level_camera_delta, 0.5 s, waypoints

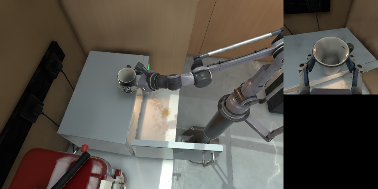R -107 662 443, -79 47 39, 44 0 90, 77. Camera 1025, -6 87 48, 100 6 0

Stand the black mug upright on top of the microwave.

R405507531500496500490
